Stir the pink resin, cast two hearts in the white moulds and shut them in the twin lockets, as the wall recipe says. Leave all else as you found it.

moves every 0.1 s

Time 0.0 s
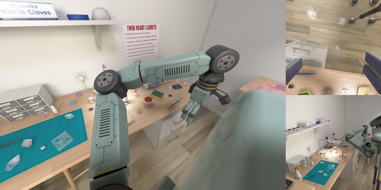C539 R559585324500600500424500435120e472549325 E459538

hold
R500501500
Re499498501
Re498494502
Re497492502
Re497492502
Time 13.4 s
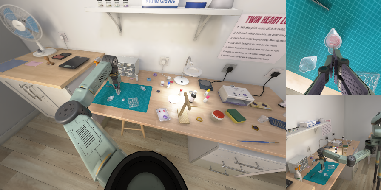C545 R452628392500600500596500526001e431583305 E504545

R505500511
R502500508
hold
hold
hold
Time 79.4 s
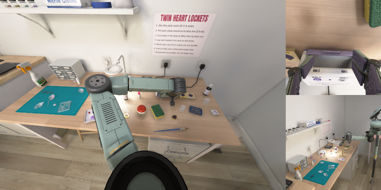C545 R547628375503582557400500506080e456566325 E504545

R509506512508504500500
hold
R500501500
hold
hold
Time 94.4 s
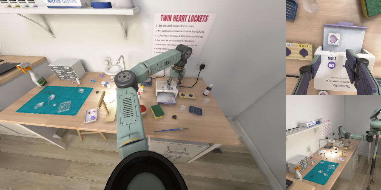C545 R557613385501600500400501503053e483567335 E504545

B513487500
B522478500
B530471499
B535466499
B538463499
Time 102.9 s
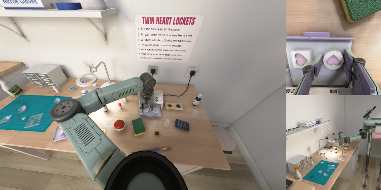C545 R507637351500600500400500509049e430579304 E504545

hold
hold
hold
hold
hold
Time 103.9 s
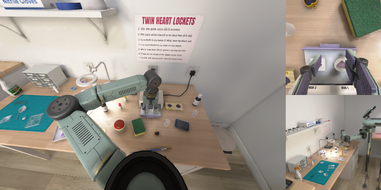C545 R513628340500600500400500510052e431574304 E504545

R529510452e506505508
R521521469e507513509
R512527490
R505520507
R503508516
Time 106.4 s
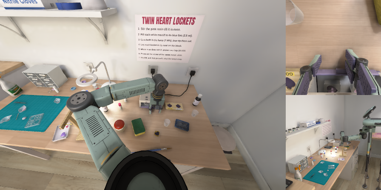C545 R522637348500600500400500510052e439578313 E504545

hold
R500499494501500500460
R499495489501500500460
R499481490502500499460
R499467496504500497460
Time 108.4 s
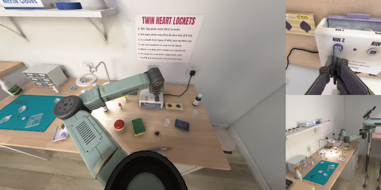C545 R527617369519587545402517510000e433578306 E504545

hold
hold
R499502500
R499504500500499499500
R500504500
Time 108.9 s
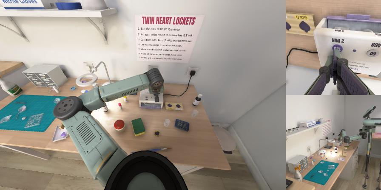C545 R526618369520587545402518509000e432578306 E504545

R500504500500500500500
R501505500
R501506500
hold
hold
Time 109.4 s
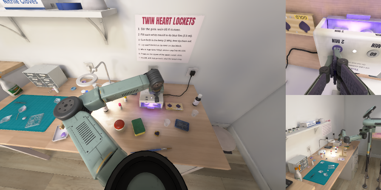C545 R526618370520587546402517509000e432579306 E504545

R500499500
R500492500e500500501
R501487500e502496501
R501486500e502494502
R500491500
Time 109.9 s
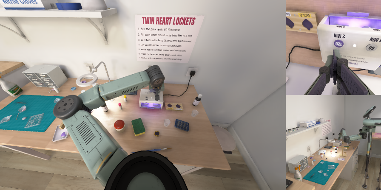C545 R527613369520587545402517509000e433577307 E504545

R500497500
hold
hold
R500492500500500500540
R500484500500500500540
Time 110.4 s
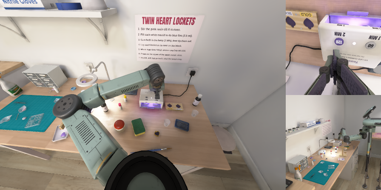C545 R527611369520587545402517509000e433576307 E504545

R500481500500503500540
R500484500500505500540
R500490501500503500540
R500497500500501500540
R500500500500500500536
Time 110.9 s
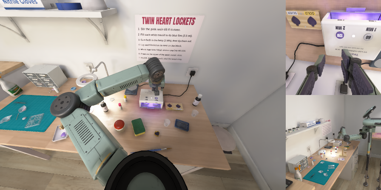C545 R527605369521587544402517514035e433573307 E504545

R500500500
hold
B497497500
B492490500
B486482500
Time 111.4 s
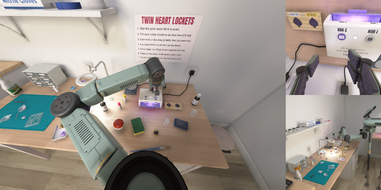C545 R527606369522587544402517513062e432573307 E504545

B481475500
B477469500
B474464501
B471461501
B471461500
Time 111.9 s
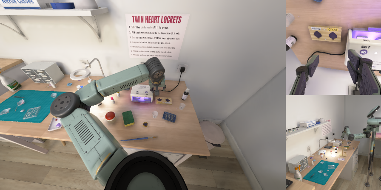C545 R526605369521587544402517514062e431573308 E504545

B471461500
B472462501
B474465501
B478471500
B484478500
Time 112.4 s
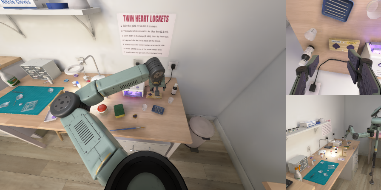C545 R527605369521587545402517513062e432573308 E504545

B489485500
B495493500
hold
hold
hold
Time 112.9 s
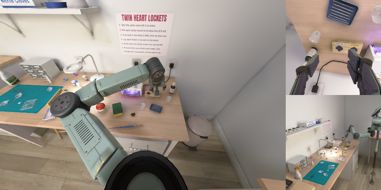C545 R527605369521587544402517513062e433573306 E504545

hold
hold
hold
R489505503501500501500
R477511507503499502500
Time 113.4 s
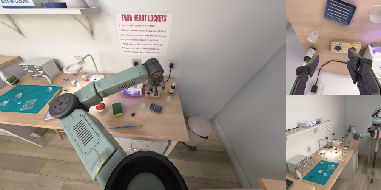C545 R523607370520587545402516513062e432573306 E504545

R464517510504499503500
R457520512504499504500
R453521514505498504500
R452523514506498504500
R452523514506498504500e485518471
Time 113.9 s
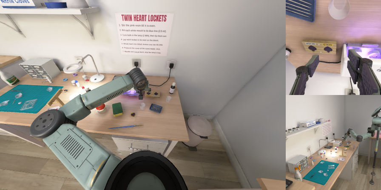C545 R501618377514583554401509512062e422580292 E504545

R452523514505498505500e487517473
R454522513505498505500e489514474
R456521512505499504500e492514476
R464517510504499503500
R474512507503499502500
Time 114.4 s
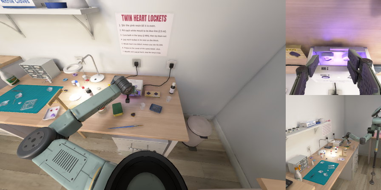C545 R479628384507579560401501510062e417588279 E504545

R486506504
hold
hold
hold
hold
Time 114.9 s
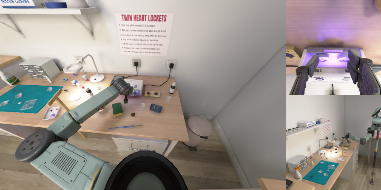C545 R477629384506579561400500510062e416589277 E504545

hold
hold
hold
R501499500
hold
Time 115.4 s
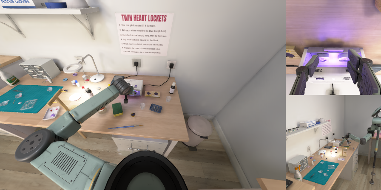C545 R477629384506579561400500510062e416589277 E504545

hold
hold
Re499490500
Re498475500
Re498462502
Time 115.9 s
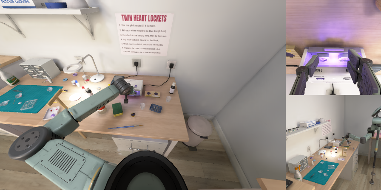C545 R477629385506579561400500510062e416585277 E504545

Re501456502
R500501500500500500500e502451501
Re506453503
Re508458503
Re510456503
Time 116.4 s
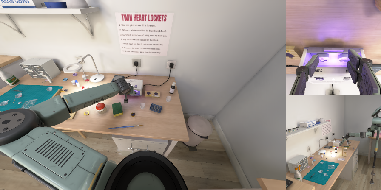C545 R477629385506579561400500510062e418562278 E504545

Re513459505
Re515461506
Re516464506
hold
Re505491502
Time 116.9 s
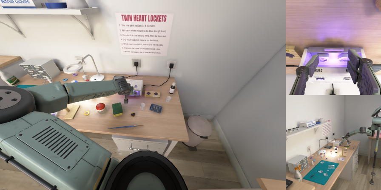C545 R477629385506579561400500510062e424544281 E504545

hold
hold
hold
hold
hold
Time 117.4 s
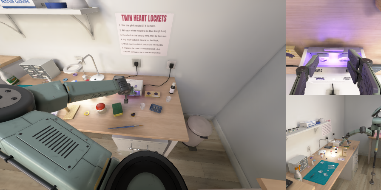C545 R477629385506579561400500510062e425543281 E504545

hold
hold
hold
hold
hold
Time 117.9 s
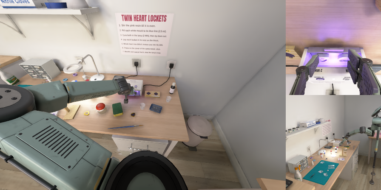C545 R477629385506579561400500510062e425543281 E504545

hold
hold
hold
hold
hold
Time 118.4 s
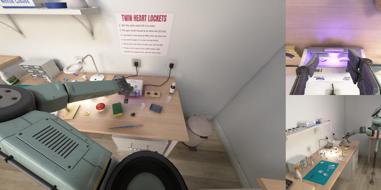C545 R477629385506579561400500510062e425543281 E504545

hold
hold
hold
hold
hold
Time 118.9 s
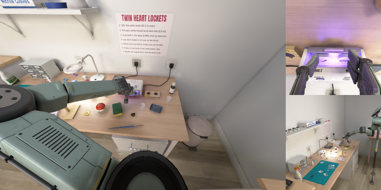C545 R477629385506579561400500510062e425543281 E504545

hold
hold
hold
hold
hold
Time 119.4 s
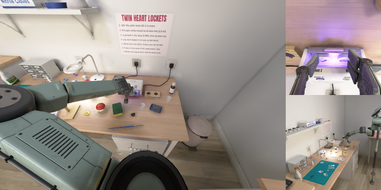C545 R477629385506579561400500510062e425543281 E504545

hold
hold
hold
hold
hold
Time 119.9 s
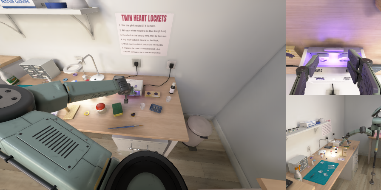C545 R477629385506579561400500510062e425543281 E504545

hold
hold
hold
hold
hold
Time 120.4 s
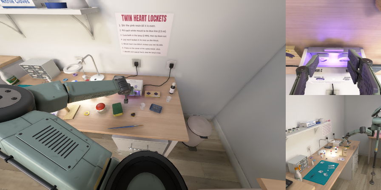C545 R477629385506579561400500510062e425543281 E504545

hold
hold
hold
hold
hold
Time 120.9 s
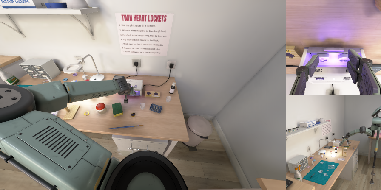C545 R477629385506579561400500510062e425543281 E504545

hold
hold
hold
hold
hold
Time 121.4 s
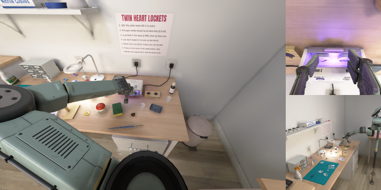C545 R477629385506579561400500510062e425543281 E504545

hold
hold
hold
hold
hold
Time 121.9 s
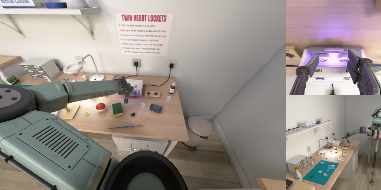C545 R477629385506579561400500510062e425543281 E504545

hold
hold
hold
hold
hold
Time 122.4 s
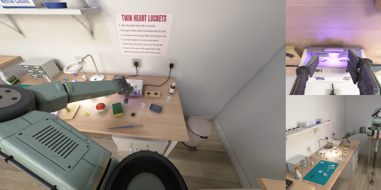C545 R477629385506579561400500510062e425543281 E504545

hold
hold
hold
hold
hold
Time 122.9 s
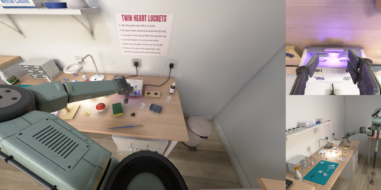C545 R477629385506579561400500510062e425543281 E504545

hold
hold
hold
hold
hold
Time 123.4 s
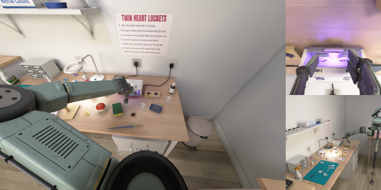C545 R477629385506579561400500510062e425543281 E504545

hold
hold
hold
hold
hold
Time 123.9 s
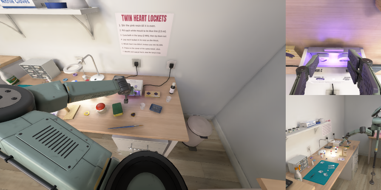C545 R477629385506579561400500510062e425543281 E504545

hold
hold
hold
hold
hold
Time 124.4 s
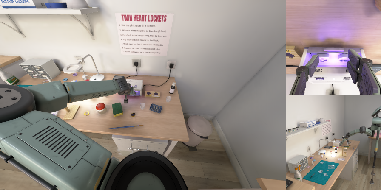C545 R477629385506579561400500510062e425543281 E504545

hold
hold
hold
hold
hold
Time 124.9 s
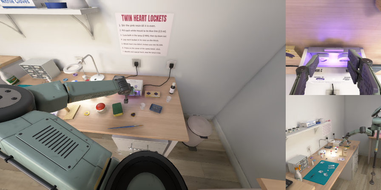C545 R477629385506579561400500510062e425543281 E504545

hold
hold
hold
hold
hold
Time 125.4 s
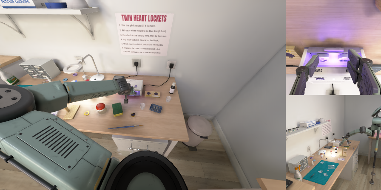C545 R477629385506579561400500510062e425543281 E504545

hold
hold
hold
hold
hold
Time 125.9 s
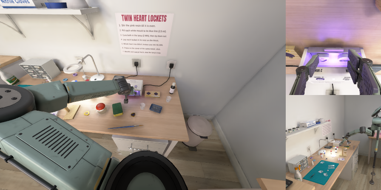C545 R477629385506579561400500510062e425543281 E504545

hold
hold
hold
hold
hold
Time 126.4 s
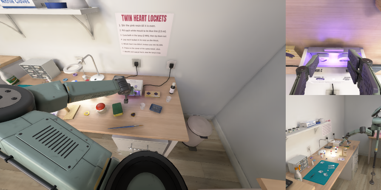C545 R477629385506579561400500510062e425543281 E504545

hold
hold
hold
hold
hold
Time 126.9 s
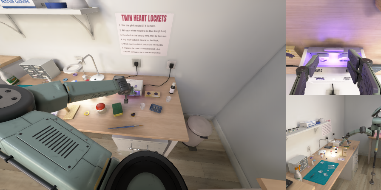C545 R477629385506579561400500510062e425543281 E504545

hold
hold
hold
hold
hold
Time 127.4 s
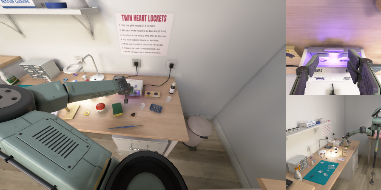C545 R477629385506579561400500510062e425543281 E504545

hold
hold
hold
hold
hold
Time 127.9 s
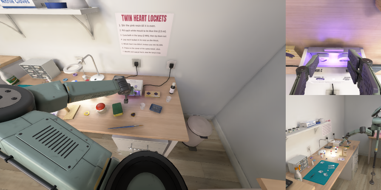C545 R477629385506579561400500510062e425543281 E504545

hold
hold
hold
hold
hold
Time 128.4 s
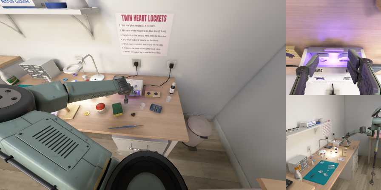C545 R477629385506579561400500510062e425543281 E504545

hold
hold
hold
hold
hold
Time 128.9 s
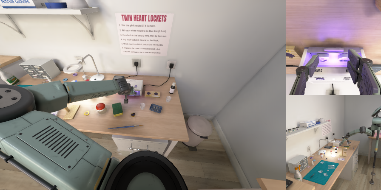C545 R477629385506579561400500510062e425543281 E504545

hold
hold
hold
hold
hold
